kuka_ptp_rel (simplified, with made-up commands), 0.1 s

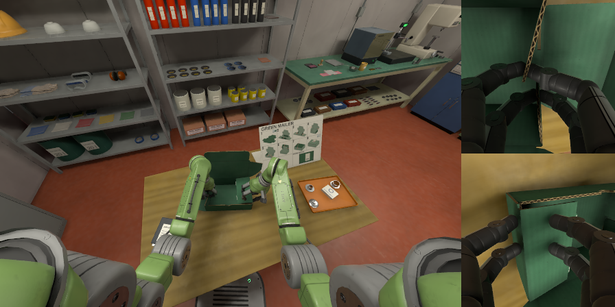R joints -3 -21 62 60 158 125 51, 457 -83 87, -2 37 -93, -5 93 37, 32, tips 18 -28 146, 18 20 145, -18 20 145, -18 -28 146. L joints -9 -5 34 75 47 -131 -32, 485 135 52, 2 0 -100, -3 100 0, 0, tips 18 -6 138, 18 -19 143, -18 -5 145, -18 7 145. Torso joints 790. Base. Camera 108 0 814, 65 2 -76, 2 -100 0

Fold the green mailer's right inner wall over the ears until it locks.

R: PTP_REL {A1 -1.51, A2 0.11, A3 0.17, A4 -0.15, A5 -2.36, A6 -0.16, A7 1.26}
R: GRIP(19.8)
R: SET_thumb({thumb_x 0.0, thumb_y 1.0, thumb_z -0.7})
R: SET_middle({middle_x 0.0, middle_y -0.9, middle_z -0.6})
R: SET_ring({ring_x 0.0, ring_y 1.5, ring_z -0.6})
L: GRIP(0.4)
